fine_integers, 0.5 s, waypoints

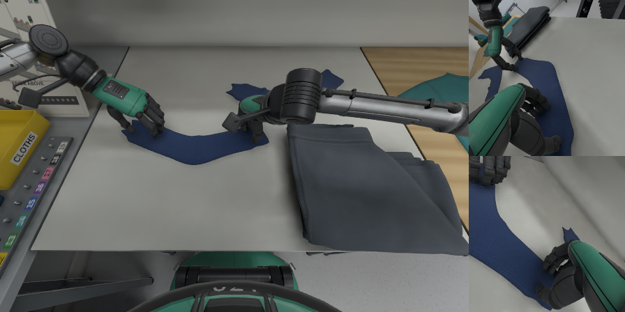R 460 -41 819, -1 0 -100, 91 41 -2, 27, tips 15 26 124, 21 68 125, 4 68 125, -12 63 122, -28 65 109. L 466 236 820, -1 1 -100, 20 98 1, 50, tips 15 -14 124, 21 -78 125, 4 -81 126, -13 -79 122, -28 -81 110. Base. Head 0 48. Camera 162 0 1210, 51 0 -86, 0 -100 0
46013,-4068,81852,-17019,-26281,175,2710,1515,2571,12390,2127,6766,12479,416,6796,12480,-1237,6260,12171,-2787,6485,10949,46583,23602,81951,-3198,-31116,-101,5001,1530,-1449,12404,2089,-7835,12529,380,-8064,12560,-1252,-7874,12205,-2794,-8077,10965,0,0,0,-15,8373

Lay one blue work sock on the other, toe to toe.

49652,-6997,84843,-16352,-26742,228,3541,1492,2129,12391,2127,7226,12490,415,7210,12494,-1237,7259,12171,-2787,7485,10949,49281,19905,84809,-31,-31249,-116,4312,1476,-1797,12408,2088,-7608,12536,384,-7643,12529,-1252,-7668,12206,-2799,-7778,10965,18,9,2,-4,8377
